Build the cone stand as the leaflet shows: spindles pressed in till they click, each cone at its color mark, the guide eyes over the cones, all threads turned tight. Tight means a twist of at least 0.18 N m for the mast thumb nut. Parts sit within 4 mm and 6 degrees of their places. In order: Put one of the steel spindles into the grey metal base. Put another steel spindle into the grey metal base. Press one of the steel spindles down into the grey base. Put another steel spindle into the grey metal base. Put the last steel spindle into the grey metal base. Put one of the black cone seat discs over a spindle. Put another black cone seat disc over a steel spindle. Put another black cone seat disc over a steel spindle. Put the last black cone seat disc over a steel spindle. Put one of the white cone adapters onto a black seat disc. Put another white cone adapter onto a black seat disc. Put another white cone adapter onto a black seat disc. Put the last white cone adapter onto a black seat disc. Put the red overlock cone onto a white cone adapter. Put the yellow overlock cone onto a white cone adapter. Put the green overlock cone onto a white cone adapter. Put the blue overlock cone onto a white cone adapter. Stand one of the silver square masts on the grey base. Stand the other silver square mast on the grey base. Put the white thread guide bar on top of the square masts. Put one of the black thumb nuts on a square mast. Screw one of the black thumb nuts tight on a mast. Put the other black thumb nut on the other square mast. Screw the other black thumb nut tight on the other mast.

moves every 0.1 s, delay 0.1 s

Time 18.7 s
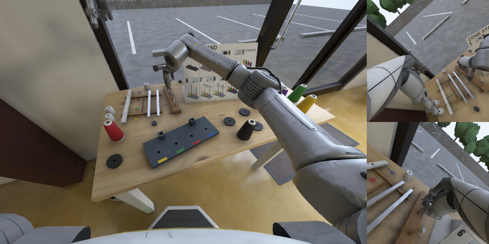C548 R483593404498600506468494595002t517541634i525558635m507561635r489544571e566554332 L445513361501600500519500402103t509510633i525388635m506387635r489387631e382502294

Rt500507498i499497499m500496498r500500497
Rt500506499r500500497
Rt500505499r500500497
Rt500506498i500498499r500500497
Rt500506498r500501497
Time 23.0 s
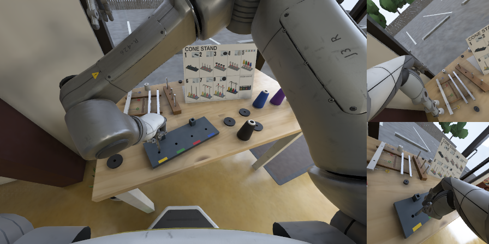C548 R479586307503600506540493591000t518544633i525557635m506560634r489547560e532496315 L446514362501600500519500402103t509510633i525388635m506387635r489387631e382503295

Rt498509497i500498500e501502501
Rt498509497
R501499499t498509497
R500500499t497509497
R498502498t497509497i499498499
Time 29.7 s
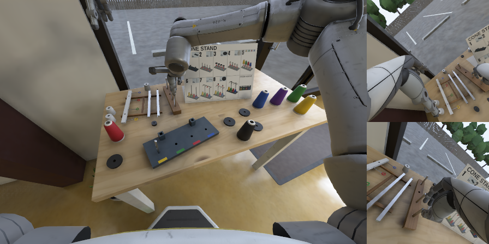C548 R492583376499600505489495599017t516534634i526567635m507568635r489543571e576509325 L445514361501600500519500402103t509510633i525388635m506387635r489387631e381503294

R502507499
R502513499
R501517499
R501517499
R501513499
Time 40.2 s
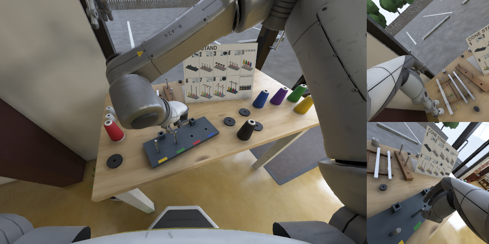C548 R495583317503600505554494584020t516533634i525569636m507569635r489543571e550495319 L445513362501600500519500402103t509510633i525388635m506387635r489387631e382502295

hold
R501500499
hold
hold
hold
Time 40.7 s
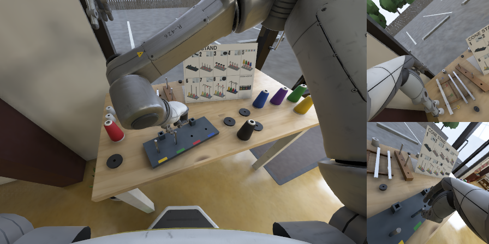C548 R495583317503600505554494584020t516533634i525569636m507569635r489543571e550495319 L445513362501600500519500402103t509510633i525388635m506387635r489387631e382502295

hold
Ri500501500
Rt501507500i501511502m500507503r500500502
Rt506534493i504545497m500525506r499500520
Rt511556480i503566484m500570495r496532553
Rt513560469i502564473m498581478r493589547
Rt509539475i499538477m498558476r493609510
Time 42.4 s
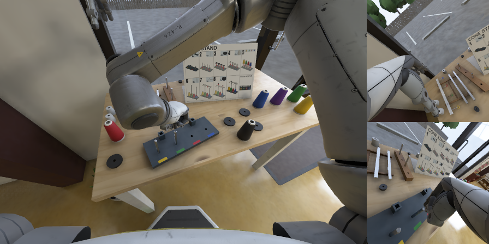C548 R495583317503600505554494584000t523553592i518559637m506548588r489544583e550495319 L445513362501600500519500402103t509510633i525388635m506387635r489387631e382502295

Rt500499498i500497499
R504501500497500502500t500499499
R506502500495500503500
R506503499
R503503499i500501500
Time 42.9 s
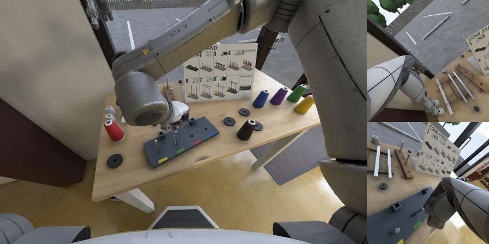C548 R496584317501600502554498584000t522548587i519551634m506547580r489544571e554496320 L445513362501600500519500402103t509510633i525388635m506387635r489387631e382502295

R500504499
R500504499
R501504499i500502501
R502505499
R501505499
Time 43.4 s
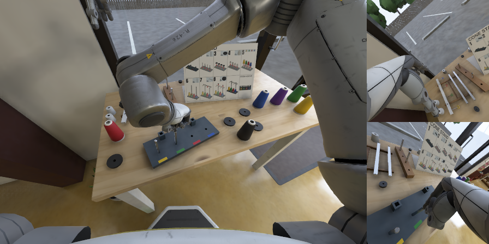C548 R497586317500600500554499584000t522547587i519549634m506547580r489544571e554498321 L445513362501600500519500402103t509510633i525388635m506387635r489387631e382503295

R501507499i499503501
R501509499i499505502
R501510499
R501510498
R501511498499500500500
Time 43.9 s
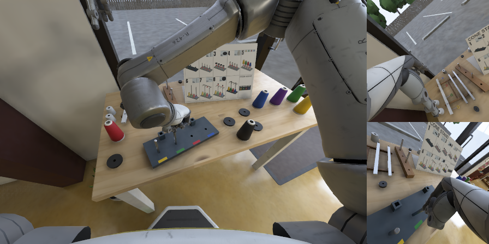C548 R497587318500600501554499584000t522547587i520547633m506547580r489544571e553499322 L445514362501600500519500402103t509510633i525388635m506387635r489387631e382503295

Ri498507502
R501510498i498508503
R501506498i498511503
R501501498
R501496498i498509503
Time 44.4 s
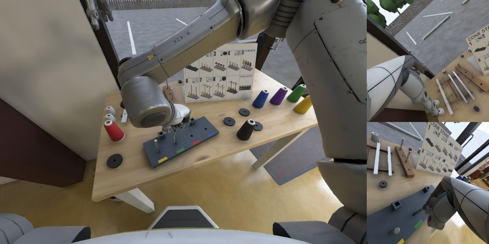C548 R497587317500600500554500584000t522547587i519548633m506547580r489544571e554499322 L445514362501600500520500402103t509510633i525388635m506387635r489387631e382503295

R501491498i498509503e501492497
R501489499i498508502
R501490499i500499500
R501494499i501496499
Ri501496499
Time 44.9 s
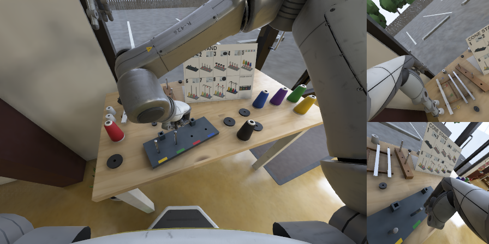C548 R497583317500600500554500584000t522548587i518555636m506547580r489544571e555496320 L445514362501600500519500402103t509510633i525388635m506387635r489387631e382503295

hold
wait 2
Rt499500510i499510503m500500506
Rt495490533i500531505m499502524
Rt490464545i503542503m499526546
Rt488445534i504544499m500560546
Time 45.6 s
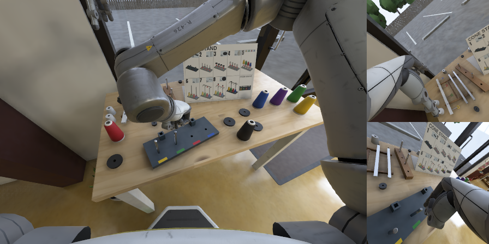C548 R497583317500600500554500584000t521547600i518563638m506546589r489544571e555495320 L445514362501600500519500402103t509510633i525388635m506387635r489387631e382503295

Rt491453513i503531496m501560528
Rt496476500i505521496m501535507
Rt499492499m501514500
hold
R501499502500499500500t501504500i501500500m500497500
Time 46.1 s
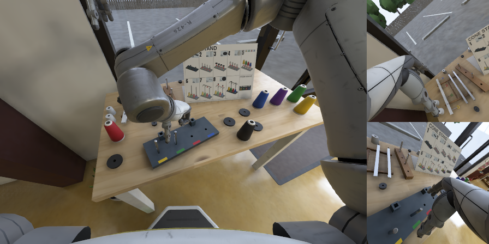C548 R497583317500600500554500584102t509491633i525610636m506609635r489544571e555495320 L445514362501600500519500402103t509510633i525388635m506387635r489387631e382503295

R499497512501497500500t501508501i500497500m500491500
R497496525501494500500t502511501i500493500m500488500
R496495537501490500500i500493499m500489500
R496494545501488500500t501503499i500495499m500490500
R495493548501488500500t501502499i500495499m500490500
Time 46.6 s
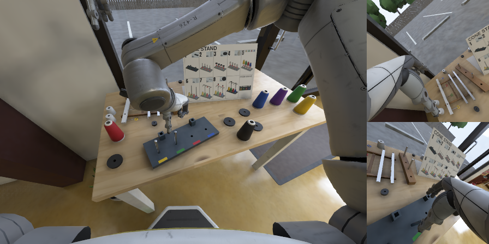C548 R496582325501600500548499588085t510501636i525603637m507601635r489544571e559496321 L445514362501600500519500402103t509510633i525388635m506387635r489387631e382503295

R495493548502488500500t501506500i500492500m500489500
R495492548502487500500t502509500i500490500m500489500
R495493548502487501500t502509500i500490500m500489500
R495493548502488501500t501509500i500490500m500489500
R495493548502488501500t502509500i500489500m500489500
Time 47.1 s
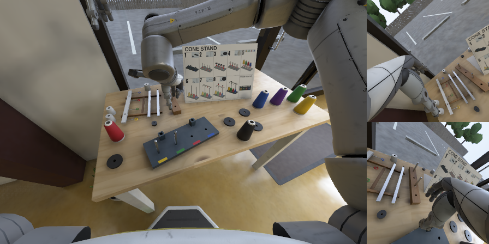C548 R492578354501600501524498597059t512510634i525590636m507582636r489544571e567500322 L445514361501600500519500402103t509510633i525388635m506387635r489387631e382503294

R495493548502487501500t502510500i500489500m500489500
R495493548503487501500t502510500i500489500m500495500
R495495547503488501500t502510500i500489500m500496500
R495499544502488501500t502510500i500494500
R497510531502490501500t500500499i500498500
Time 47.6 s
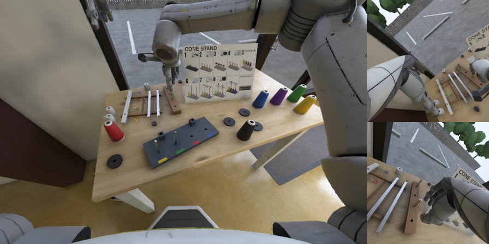C548 R489575381501600504501496600030t514525634i525573636m507569636r489544571e569507325 L445514361501600500519500402103t509510633i525388635m506387635r489387631e381503294

R499518517502492501500t500506498i500495498m500496498r500500499
R500518507502495501500t500501500i500497500m500500499r501500500
R500513501t500503501m500501500r500500501
R500506498501499501500t500502501r500500501
Rt500504499i500498499m500498500r499500500
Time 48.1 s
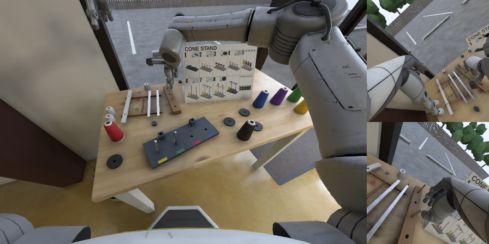C548 R488582390500600505489495599019t515531634i525567635m507567634r490544571e569515328 L445514361501600500519500402103t509510633i525388635m506387635r489387631e381503294

Rt501512497i499494498m500494498r500500497
Rt500501500i500501500m500501500r500500499
R501500499m500503501
R501505499
R501511499r500500501
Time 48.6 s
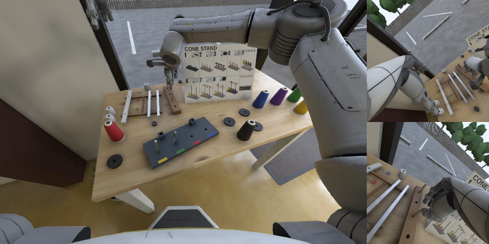C548 R487583390499600506489494599014t516536634i525566635m507567635r489543570e570515328 L445514361501600500519500402103t509510633i525388635m506387635r489387631e381503294

R501516499
R501517499
R501514499
R502510498
R502506498
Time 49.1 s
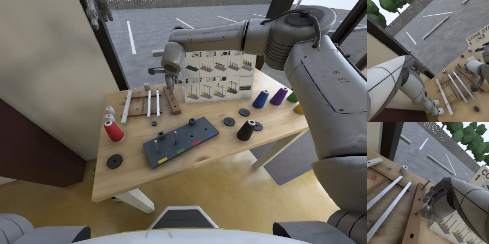C548 R487591390500600506489494599017t516534634i525568635m507568635r489543571e569519329 L445514361501600500519500402103t509510633i525388635m506387635r489387631e381503294

R501503499
R500501499
R501500499
hold
hold
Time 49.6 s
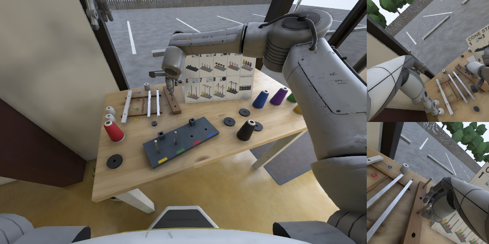C548 R488594390500600506489494599017t516534634i525568635m507568635r489543571e569520329 L445514361501600500519500402103t509510633i525388635m506387635r489387631e381503294

Rt500501500i500498500m500498500
Rt501504500i500495500m500495500
Ri500495500m500495500
Rt501504500i500495500m500495500
Rt501503500i500495500m500495500
Rt500503501i500494500m500495500
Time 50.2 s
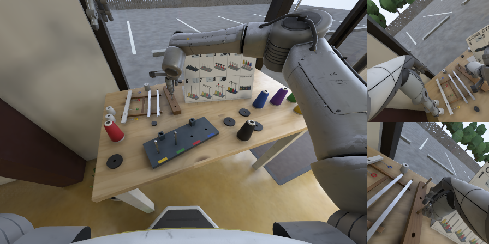C548 R488594390500600506489494599007t517538634i526562636m507562635r489543571e569520329 L445514361501600500519500402103t509510633i525388635m506387635r489387631e381503294

Rt501503501i500494500m500495500
Rt500501499i500499499m500499499
Rt501506497i499498498m500498498r500500499
Rt501511495i499497498m500496497r500500497
Rt501512496i499495498m500495497
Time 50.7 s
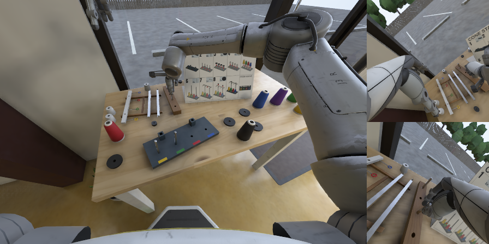C548 R488594390500600506489494599001t517540634i525558635m507559635r489544571e569520329 L445514361501600500519500402103t509510633i525388635m506387635r489387631e381503294

Rt500509497i499496498m500495498r500500497
Rt500506499i499497499m500496499r500500497
Rt500506498r500500497
Rt500506498r500500497
Rt500507498i499496499m499495498r500501497
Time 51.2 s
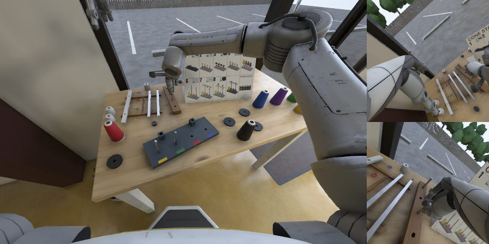C548 R488594390500600506489494599000t517541634i526557635m507559635r489544566e569520329 L445514361501600500519500402103t509510633i525388635m506387635r489387631e381503294

Rt500508498r500501497
Rt500508498r500501497
Rt500509497
R501493499t500509497i499496499m500495498r500501498
R501485499t500509497
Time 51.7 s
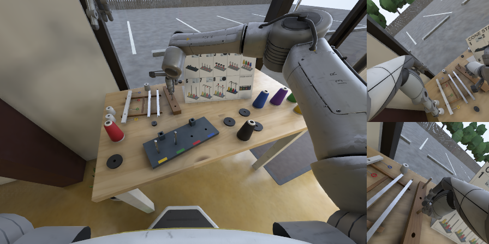C548 R488593390500600506489494599000t517542634i525557635m506558635r489545561e569520329 L445514361501600500519500402103t509510633i525388635m506387635r489387631e381503294

R502476497500503501500t501509497i499495498r500502499
R503468493499507500500e497481494
R508469482499510500500
R513477467500513500500t501510497m500494497
R519487456500515500500t501511496i499495498m500493497
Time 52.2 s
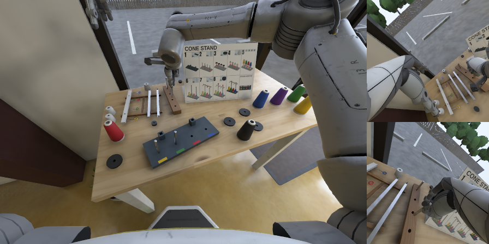C548 R490580385499600505500495600000t517542634i526556635m506558636r489547560e570511326 L445513361501600500519500402103t509510633i525388635m506387635r489387631e382502294

R521493451500516499500t501512496
R522497450499517499500t501511496
R521498449499517499500t501511496
R521498449499517499500
R521498449499517499500
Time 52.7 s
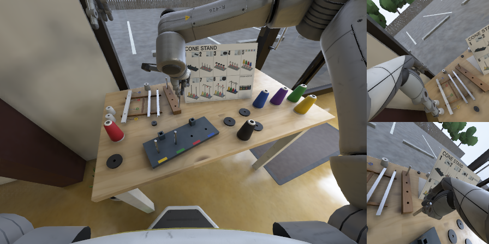C548 R500577359500600507530494595000t517542634i526556635m507558636r489547560e574500321 L445513361501600500519500402103t509510633i525388635m506387635r489387631e381502294

R521498449498517499500
R521498450498517499500e495489495
R520504454499516499500
R517511459499515499500
R512517471498513499500
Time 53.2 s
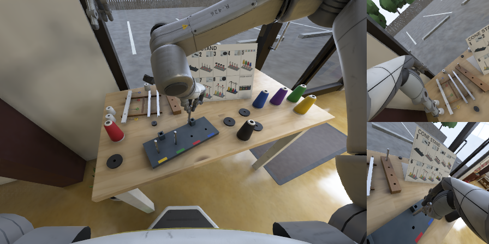C548 R511578333502600506558494582000t517542634i526556635m507558636r489547560e573494318 L445514361501600500519500402103t509510633i525388635m506387635r489387631e381503295

R507520485498509499500
R503518494499505499500
R501512497
R501506498
hold
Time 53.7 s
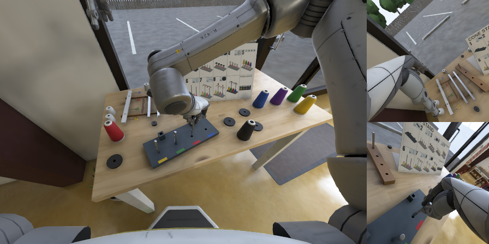C548 R513586327503600504567494574000t517542634i526556635m507558636r489547560e568499321 L445514362501600500519500402103t509510633i525388635m506387635r489387631e382503294

Rm499492496
hold
Rt501511496i498495498m499493496
R501501499t501511496
R502503498t501511497
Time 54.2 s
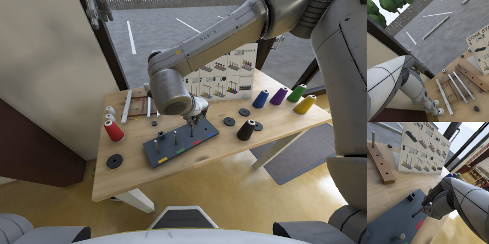C548 R513587327504600504567495574000t517543633i526556635m506558635r489547560e568499322 L445514362501600500519500402103t509510633i525388635m506387635r489387631e381503294

R503504498t501511496m500494497
R503504499t501511496
R502504499t501510496
R501504498t501510496
R500503498t501510496
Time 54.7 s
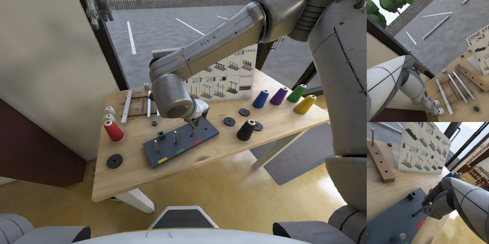C548 R514589327504600504566494575000t517543633i525556635m506558635r489547560e568500322 L445514362501600500519500402103t509510633i525388635m506387635r489387631e381503294

R501503499t501510496
R501504499t501510497
R500504499t501510497
R501499499
R503499499t501510497
